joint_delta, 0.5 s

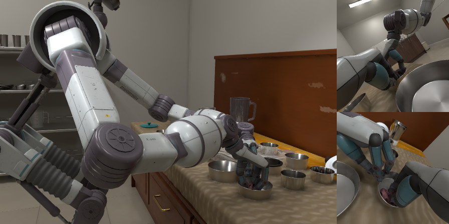R joints 59 51 -41 111 23 -68 60, 718 -284 584, 2 6 -100, 98 -20 1, 0, tips 19 39 152, 29 57 153, 6 58 153. L joints 84 12 -63 61 125 -58 -90, 738 -217 614, -12 -62 -78, 15 76 -63, 0, tips 20 -50 153, 30 -62 155, 5 -63 155. Torso joints 287. Base. Camera 278 -1213 1012, 14 98 -16, 99 -14 1

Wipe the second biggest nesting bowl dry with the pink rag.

R522479499458509508475500t505525491i499485493m501494497 L501498498495499498501500t502495499i500505498m500503499 B500500500
